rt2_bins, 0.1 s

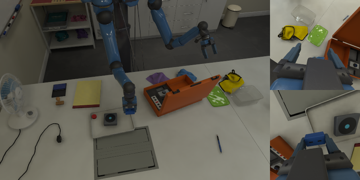R 596 -312 111, 4 -2 -100, -42 -91 0, 65. L 572 425 295, 64 4 -77, 6 -100 0, 94. Base. Camera 1293 -676 1182, -58 34 -74, 51 86 0

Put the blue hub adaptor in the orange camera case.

0 127 144 129 127 127 131 96 128 128 128 128 128 128 0 128 128 128
